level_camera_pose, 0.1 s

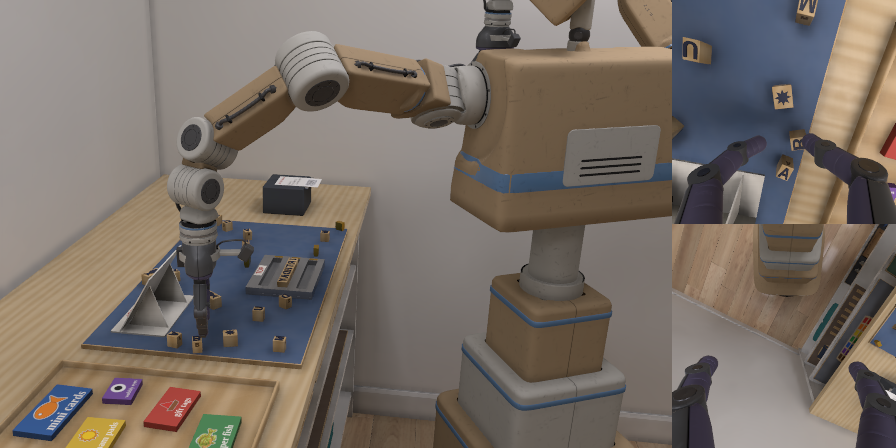R 367 278 1664, 0 100 0, -95 0 -30, 126, tips 0 -74 146, 0 74 147. L -209 573 1068, 1 100 1, 11 0 -99, 35, tips 0 26 146, 0 -25 146. Base. Camera 629, 1 35 94, 100 -2 0
R592569666500600500405500470126t500500500i500500500 L448643517501600501511500401035t500500500i500500500 B500500500

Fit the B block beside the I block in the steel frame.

L446644513500600500521500402035i500499500
